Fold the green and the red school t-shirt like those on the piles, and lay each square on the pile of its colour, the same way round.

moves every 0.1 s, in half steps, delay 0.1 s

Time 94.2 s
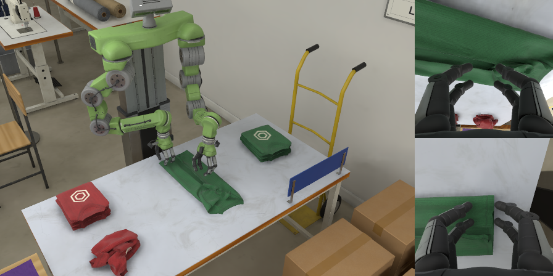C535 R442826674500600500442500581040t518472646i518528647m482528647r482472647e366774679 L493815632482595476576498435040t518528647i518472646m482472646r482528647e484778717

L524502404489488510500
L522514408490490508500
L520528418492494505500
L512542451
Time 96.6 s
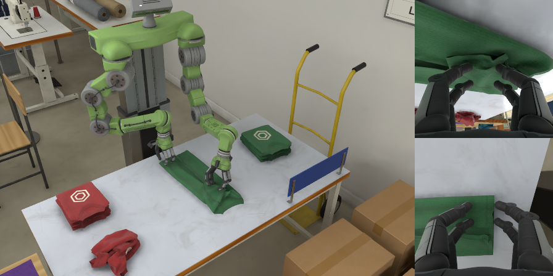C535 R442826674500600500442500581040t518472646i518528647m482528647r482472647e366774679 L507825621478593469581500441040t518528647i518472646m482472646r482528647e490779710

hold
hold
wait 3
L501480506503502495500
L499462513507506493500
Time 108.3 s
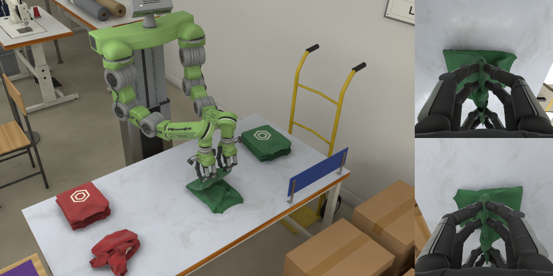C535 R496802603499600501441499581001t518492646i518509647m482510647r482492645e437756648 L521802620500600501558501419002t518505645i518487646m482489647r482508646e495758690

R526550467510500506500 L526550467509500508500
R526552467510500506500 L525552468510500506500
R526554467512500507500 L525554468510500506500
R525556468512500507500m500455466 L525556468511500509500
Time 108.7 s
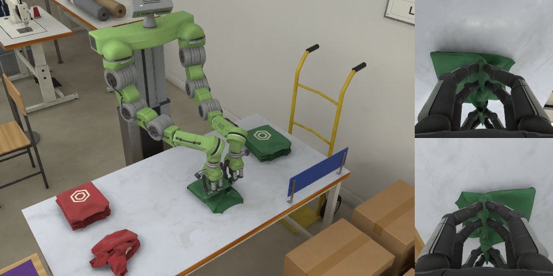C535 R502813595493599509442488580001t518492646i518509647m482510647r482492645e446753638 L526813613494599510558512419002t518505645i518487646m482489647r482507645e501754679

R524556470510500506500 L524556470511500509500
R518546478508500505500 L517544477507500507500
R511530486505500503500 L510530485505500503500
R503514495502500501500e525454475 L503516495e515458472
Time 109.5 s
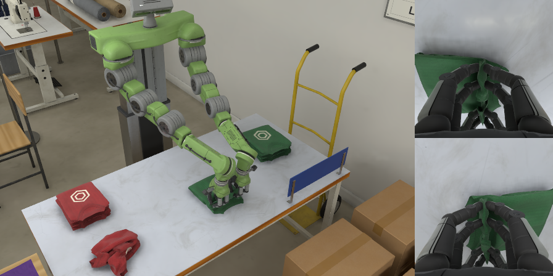C535 R506824590488598517442479579001t518492646i518509647m482510647r482492645e457740628 L531824608488598517557521421002t518505645i518487646m482489647r482507645e508742666

hold
hold
hold
hold
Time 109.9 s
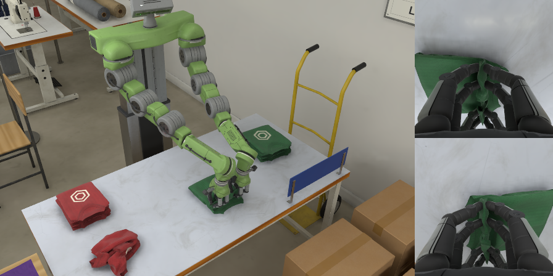C535 R507824590488598517442480579001t518492646i518509647m482510647r482492645e457741628 L531824607488598517557521421002t518505645i518487646m482489647r482507645e508742666

hold
hold
hold
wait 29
R493490507 L495488508
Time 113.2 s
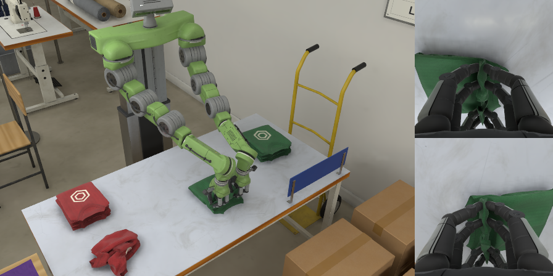C535 R507824590488598517442480579001t518492646i518509647m482510647r482492645e457741628 L531824607488598517557521421002t518505645i518487646m482489647r482507645e508742666

R488480511 L493478512499500502500
R484470518500502500500 L489470517
R481464523 L486464522
R479464527e489508510 L483462527e487520525
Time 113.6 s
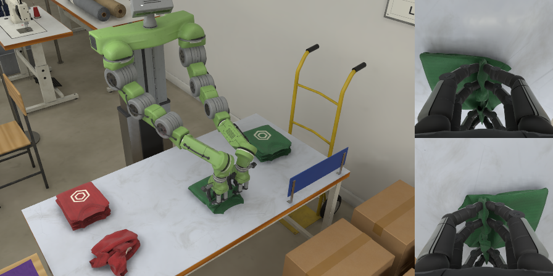C535 R504819593488598516443480580001t518492646i518509647m482510647r482492645e452745632 L529819610488598516557521420002t518505645i518487646m482489647r482507645e506746670

R478466528502500501500 L482464529
R476470530 L479470529
R476478530 L479478529
R485488521505500503500 L486490519503500502500
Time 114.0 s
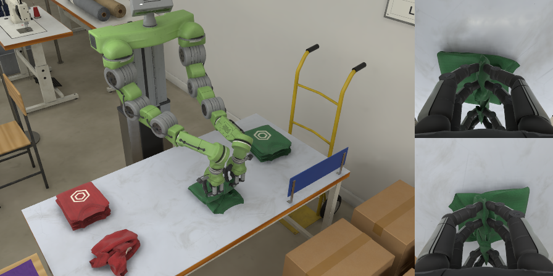C535 R500813598489598517443480579001t518492646i518509647m482510647r482492645e447748637 L525812615488598516557520420002t518505645i518487646m482489647r482507645e503750677

R493504507507500504500 L496506507507500504500
R504520493507500507500 L507522493510500506500
R510534485509500508500r500539472 L512534484510500506500
R512538481510500506500 L512538481507500507500
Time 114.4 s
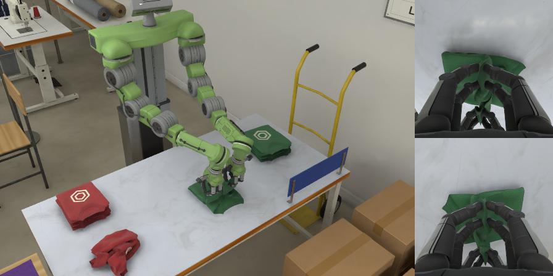C535 R500816598484596522444473578001t518493646i518509647m482510647r482492645e451745633 L526816615484596522556527422002t518505645i518487646m482489647r482507645e505747671

R510538485508502505500 L510536487507500507500
R507524493505502503500e525472475 L506522494505500503500m500544468e522450457
R500512500503500502500 L500508500502500501500
Re513476487 L494502506
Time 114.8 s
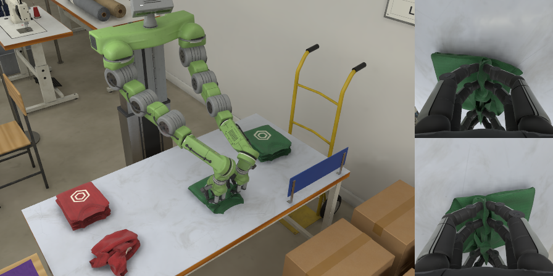C535 R502823595481594527445466577001t518493646i518509647m482510647r482492645e458739626 L527823612480594527555533423002t518505644i518487646m482489647r482507645e510738663

hold
hold
hold
hold
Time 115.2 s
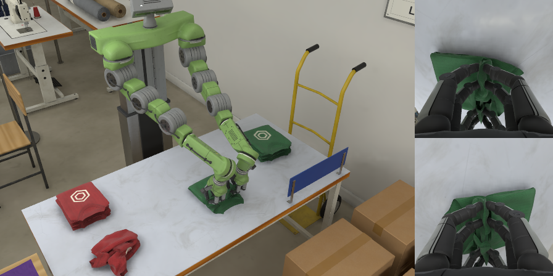C535 R502823595481594527445467577001t518493646i518509647m482510647r482492645e459736625 L527822612481595526555533423002t518505644i518487646m482489647r482507645e510738663

hold
R494490506497500498500e486532515 L497490508498500499500e493530515
R491482511493500496500 L494480513495500497500
R486476515492500495500 L489476517493500493500
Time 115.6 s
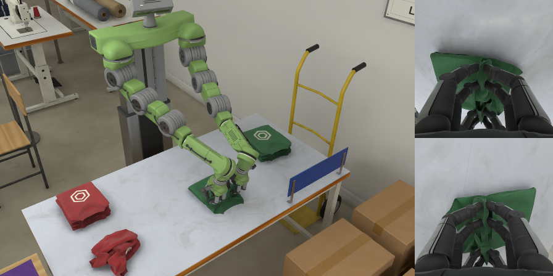C535 R502821595482595525445469577001t518493646i518509647m482510647r482492645e455743629 L527821612482595525555531423002t518505644i518487646m482489647r482507645e508745667

R483466520488500493500 L483466523487500490500
R483452523483500489500 L481450526484500488500
R479446529481500486500 L478444536482500487500
R477442533481500486500 L475442536481500486500
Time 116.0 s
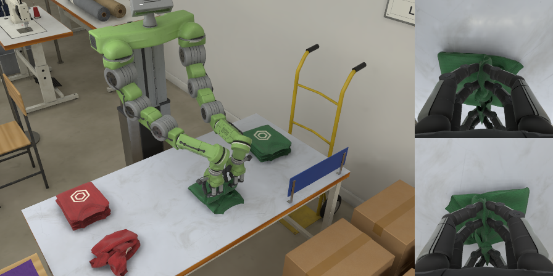C535 R499813599490599514443483580001t518492646i518509647m482510647r482492645e445754639 L524812617490599514558517420002t518505645i518487646m482489647r482507645e501758680

R471442539481500488500 L470442540482500487500
R469442542481500488500 L469442542484500488500
R467446545483500489500 L467444545484500488500
R463448548483500489500 L464446546484500488500
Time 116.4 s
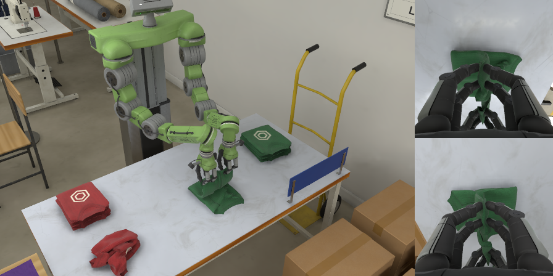C535 R493801607500600500442500582001t518492646i518509647m482510647r482492645e433759651 L518800625500600500559500419002t518505645i518487646m482489647r482507645e493763694

R462448549483500489500 L464450546484500488500
R462450549484500488500r500540471 L465452549484500488500
R464450550484500488500 L463452548484500488500
R464452550483500489500 L463450548486500489500
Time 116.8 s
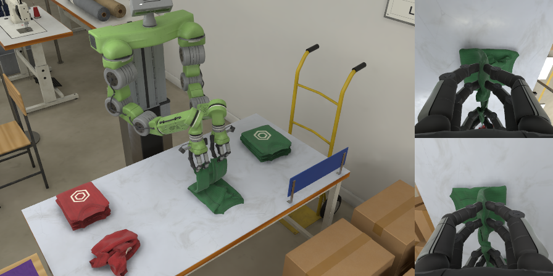C535 R486790617510599487443516581001t518492646i518509647m482510647r482492645e421761662 L511790635509599487558484420002t518505645i518487646m482489647r482507645e486765708

R464452550485500490500 L463452548486500489500
R462454549485500490500 L462454549486500489500
R460464553483500489500 L460462553484500488500
R461476556483500489500 L459474554484500488500
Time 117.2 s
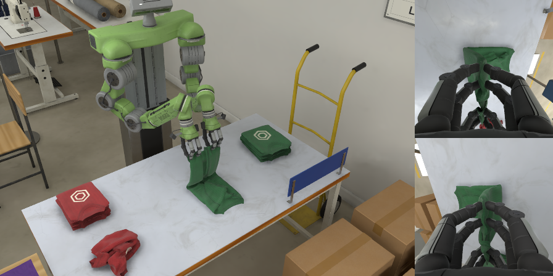C535 R478781627518595475445530578001t518492646i518509647m482510647r482491645e409763671 L503780645517595476556470423002t518505645i518487646m482490647r482508646e481766721

R467496545 L468496544
R479514529 L480516528
R489518514 L492520514
L498510503502500501500
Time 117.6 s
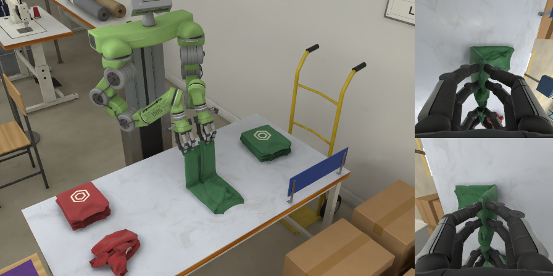C535 R473782634520594471446535576001t518492646i518509647m482510647r482491646e402766676 L498782651520594472555465424002t518505645i518487646m482490646r482508646e479770729

R500504500 L500502500
hold
Re488472504 Le497466524
hold
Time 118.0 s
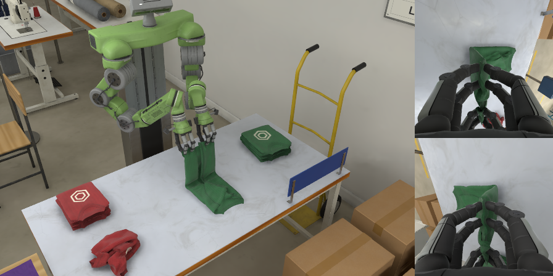C535 R473782633520594472446534576001t518492646i518509647m482510647r482491646e401766676 L498782651520594473555466424002t518505645i518487646m482490646r482508646e479767731

hold
R499498502
hold
hold
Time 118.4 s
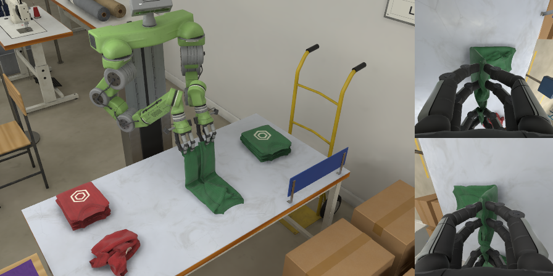C535 R473782634520594472446535576001t518492646i518509647m482510647r482491646e401766676 L498782651520594473555466424002t518505645i518487646m482490646r482508646e479765732

hold
hold
hold
hold
hold
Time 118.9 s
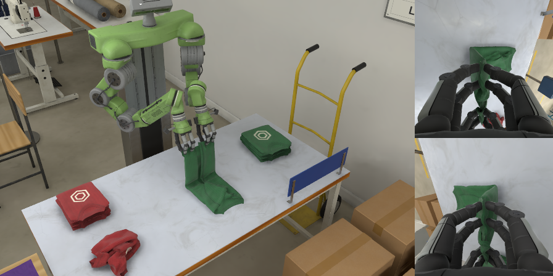C535 R473782634520594472446535576001t518492646i518509647m482510647r482491646e401766676 L498782651520594472555466424002t518505645i518487646m482490646r482508646e479765732

R504506493502500501500 L504506493502500501500
R512514484505500503500 L512514484505500503500
R521524473508500505500 L520524472508500505500
R527530465510500506500 L527532465507500507500
